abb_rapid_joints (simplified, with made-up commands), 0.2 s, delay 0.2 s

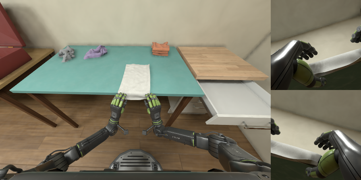R joints 29 32 -84 83 -117 -84 147, 450 -71 776, 90 41 18, -16 -7 98, 67, tips 15 6 124, 21 88 126, 4 87 126, -12 88 122, -28 90 109. L joints 11 26 -54 82 40 69 -19, 454 67 773, 89 -43 17, 15 -7 -99, 68, tips 14 -5 125, 21 -88 126, 4 -88 125, -13 -88 122, -28 -90 109. Torso joints 284. Base. Head 0 48. Camera 100 0 1251, 67 0 -74, 0 -100 0
T_ROB_R: MoveAbsJ [28.8,32.1,-84.0,83.4,-117.2,-84.5,146.8], v10, fine, tool0;
T_ROB_R: g_MoveTo 66.9;
T_ROB_R: Set_thumb [14.7,5.9,124.2];
T_ROB_R: Set_index [21.2,88.2,125.7];
T_ROB_R: Set_middle [4.3,87.5,125.6];
T_ROB_R: Set_ring [-12.3,87.9,121.9];
T_ROB_R: Set_little [-27.6,90.1,108.9];
T_ROB_L: MoveAbsJ [11.3,25.7,-54.3,82.3,39.7,69.3,-19.4], v10, fine, tool0;
T_ROB_L: g_MoveTo 67.5;
T_ROB_L: Set_thumb [14.5,-5.4,124.8];
T_ROB_L: Set_index [20.8,-87.9,125.5];
T_ROB_L: Set_middle [3.9,-88.0,125.0];
T_ROB_L: Set_ring [-12.7,-88.4,122.0];
T_ROB_L: Set_little [-28.0,-90.2,108.7];
Set_torso [284.3];
Set_base [0.0,0.0,0.0];
Set_head [0.1,47.9];

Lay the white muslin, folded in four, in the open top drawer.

T_ROB_R: MoveAbsJ [30.8,30.4,-83.2,79.6,-116.0,-83.2,149.4], v80, fine, tool0;
T_ROB_R: Set_thumb [14.8,6.0,124.2];
T_ROB_R: Set_index [21.2,88.4,125.7];
T_ROB_R: Set_middle [4.3,87.6,125.6];
T_ROB_R: Set_ring [-12.3,87.2,121.9];
T_ROB_R: Set_little [-27.5,90.2,109.2];
T_ROB_L: MoveAbsJ [14.2,24.1,-53.7,78.4,40.0,68.5,-17.3], v80, fine, tool0;
T_ROB_L: g_MoveTo 67.6;
T_ROB_L: Set_thumb [14.5,-5.5,124.8];
T_ROB_L: Set_index [20.8,-88.4,125.4];
T_ROB_L: Set_middle [3.9,-88.1,125.0];
T_ROB_L: Set_ring [-12.6,-88.6,122.0];
T_ROB_L: Set_little [-27.9,-90.2,108.7];
